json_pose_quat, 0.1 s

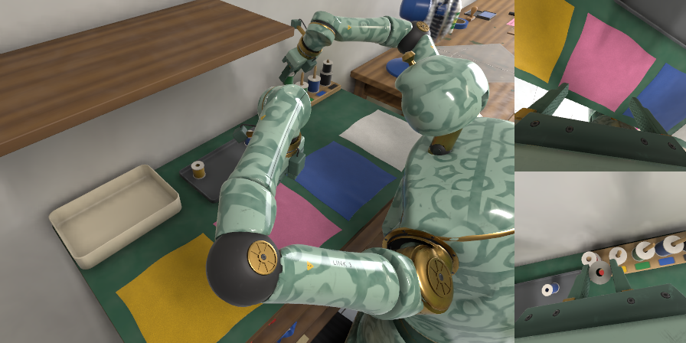R 670 -279 962, 52 -13 -84, -24 -97 0, 35. L 453 165 949, 0 0 -100, 0 -100 0, 110. Base. Camera 229 608 1480, 38 -61 -69, -85 -53 0
{"right": {"position": [0.670, -0.279, 0.962], "rotation": [0.036, 0.952, -0.118, 0.279], "gripper": 0.035}, "left": {"position": [0.453, 0.165, 0.949], "rotation": [0.000, 1.000, 0.000, 0.000], "gripper": 0.110}, "base": [0.000, 0.000, 0.000]}

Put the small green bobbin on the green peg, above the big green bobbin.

{"right": {"position": [0.672, -0.325, 0.961], "rotation": [0.043, 0.949, -0.142, 0.277], "gripper": 0.031}}
